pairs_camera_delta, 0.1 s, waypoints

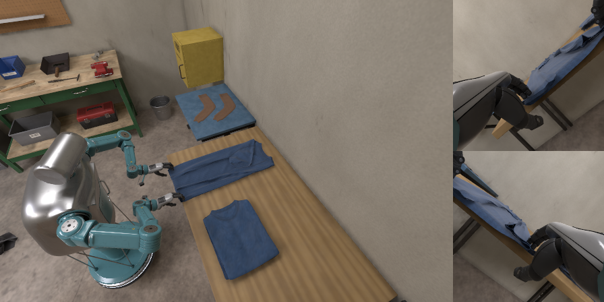R -287 298 1253, 54 36 76, 74 -64 -22, 54, tips 15 13 124, 21 82 126, 4 81 125. L -384 139 1397, 54 36 76, -74 64 22, 52, tips 15 -13 125, 21 -80 125, 4 -81 125. Base. Camera 1924, -2 -67 -75

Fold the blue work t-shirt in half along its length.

R: position x=+1 y=+0 z=+1 rotation rx=-0.4 ry=-0.4 rz=+0.4 grip=-7 thumb thumb_x=+0 thumb_y=+4 thumb_z=+0 index index_x=+0 index_y=-5 index_z=+0 middle middle_x=+0 middle_y=-4 middle_z=+0 | L: position x=+0 y=+1 z=+0 rotation rx=-0.4 ry=-0.4 rz=+0.4 grip=-7 thumb thumb_x=+0 thumb_y=-4 thumb_z=+0 index index_x=+0 index_y=+4 index_z=+1 middle middle_x=+0 middle_y=+4 middle_z=+0 | base forward=+0 left=-1 turn_left=+0.0
